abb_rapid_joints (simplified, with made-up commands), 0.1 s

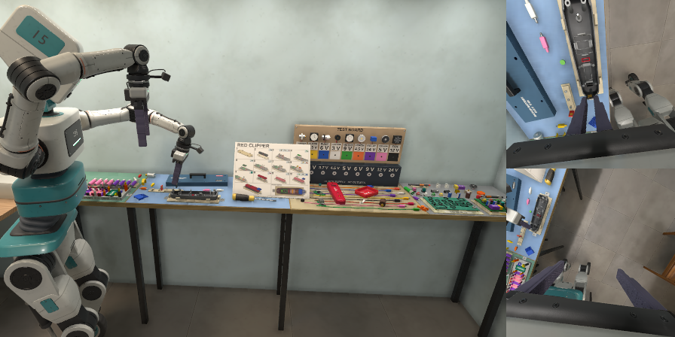R joints 152 29 -124 88 -39 97 -134, 405 -173 425, 0 0 -100, 0 -100 0, 128. L joints 94 31 -105 74 104 -92 26, 490 218 94, -26 7 -96, -26 -96 0, 16. Torso joints 383. Base. Camera 510 -1259 712, 23 91 -35, 97 -23 2
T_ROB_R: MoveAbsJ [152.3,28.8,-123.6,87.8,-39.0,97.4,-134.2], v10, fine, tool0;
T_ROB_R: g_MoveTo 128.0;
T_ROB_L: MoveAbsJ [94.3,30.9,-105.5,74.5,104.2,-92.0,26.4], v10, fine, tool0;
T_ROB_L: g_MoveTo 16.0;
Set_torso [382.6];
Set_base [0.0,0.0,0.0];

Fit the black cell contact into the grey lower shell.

T_ROB_L: MoveAbsJ [92.4,30.2,-105.6,73.5,103.0,-90.3,26.1], v150, fine, tool0;
T_ROB_L: g_MoveTo 0.0;
